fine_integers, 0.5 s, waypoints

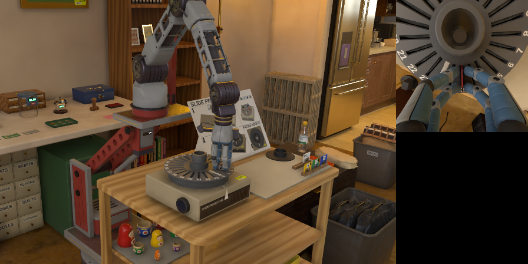R 758 -140 980, 0 2 -100, -49 87 1, 6, tips 19 -11 146, 18 11 146, -18 11 147, -18 -10 147. Base. Camera 1654 -1188 1542, -66 68 -31, 71 70 3
75787,-13951,98015,-7868,30339,224,597,1853,-1084,14612,1842,1114,14615,-1842,1126,14663,-1842,-1036,14664,0,0,0

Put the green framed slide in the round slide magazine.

76341,-10957,101113,-8393,30194,225,1928,1853,-1790,14602,1842,1823,14615,-1842,1835,14610,-1842,-1843,14612,1,-9,0
